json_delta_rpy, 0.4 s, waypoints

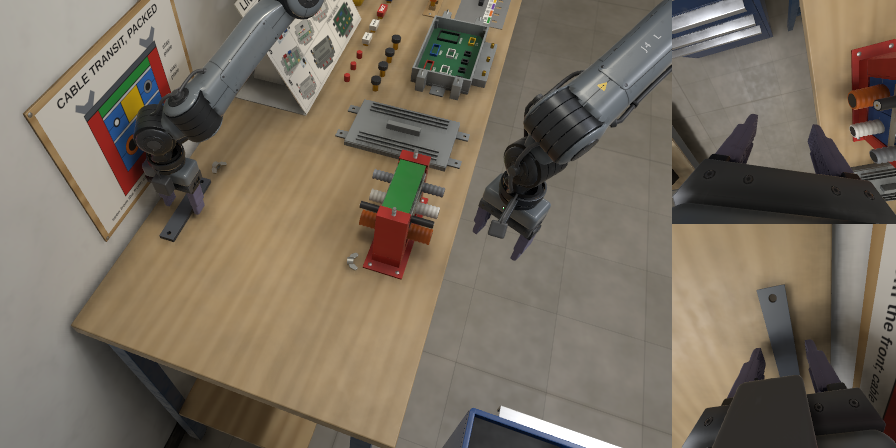R 429 -471 26, 0 0 -100, -18 -98 0, 57. L 490 150 121, 0 0 -100, -58 -81 0, 70. Base. Camera 1047 -57 894, -57 -9 -81, -15 99 0

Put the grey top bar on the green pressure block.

{"right": {"position": {"x": -0.1, "y": 0.1, "z": -12.7}, "rotation": {"roll": -0.1, "pitch": -0.1, "yaw": 0.0}}, "left": {"position": {"x": 0.0, "y": 0.1, "z": 0.0}}, "base": {"forward": 0.0, "left": 0.1, "turn_left": 0.0}}
